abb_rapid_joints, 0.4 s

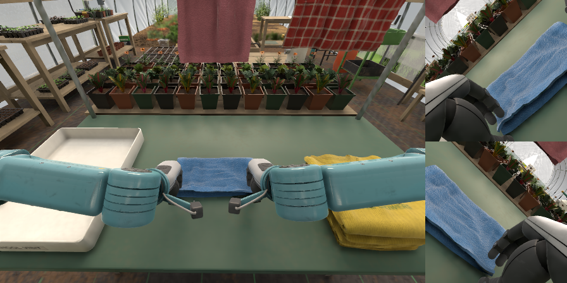R joints 96 37 -94 133 36 -94 96, 483 -105 52, 12 0 -99, 99 -1 12, 28, tips 15 25 124, 21 69 125, 4 68 125. L joints 95 35 -93 134 36 -96 97, 476 95 53, 12 0 -99, -99 0 -12, 28, tips 15 -25 124, 21 -68 125, 4 -69 125. Torso joints 187. Base. Head 0 40. Camera 206 0 449, 77 0 -64, 0 -100 0
T_ROB_R: MoveAbsJ [96.1,36.9,-93.6,133.4,36.4,-93.8,96.3], vmax, fine, tool0;
T_ROB_R: g_MoveTo 28.4;
T_ROB_R: Set_thumb [15.0,25.1,124.0];
T_ROB_R: Set_index [21.3,68.7,125.3];
T_ROB_R: Set_middle [4.3,68.2,125.2];
T_ROB_L: MoveAbsJ [95.1,34.7,-92.8,133.9,36.0,-96.3,97.5], vmax, fine, tool0;
T_ROB_L: g_MoveTo 28.2;
T_ROB_L: Set_thumb [15.0,-25.4,124.2];
T_ROB_L: Set_index [21.4,-68.5,125.2];
T_ROB_L: Set_middle [3.9,-68.7,124.9];
Set_torso [187.5];
Set_base [0.0,0.0,0.0];
Set_head [0.0,40.0];

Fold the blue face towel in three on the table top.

T_ROB_R: MoveAbsJ [96.6,36.7,-91.7,128.3,41.8,-90.2,91.8], vmax, fine, tool0;
T_ROB_R: g_MoveTo 28.3;
T_ROB_R: Set_thumb [15.5,24.5,124.1];
T_ROB_R: Set_index [21.4,69.0,125.4];
T_ROB_R: Set_middle [4.3,68.8,125.2];
T_ROB_L: MoveAbsJ [95.8,34.3,-90.7,127.7,41.8,-92.7,92.5], vmax, fine, tool0;
T_ROB_L: g_MoveTo 28.5;
T_ROB_L: Set_thumb [14.9,-24.8,123.9];
T_ROB_L: Set_index [21.5,-68.8,125.3];
T_ROB_L: Set_middle [3.9,-68.6,124.9];
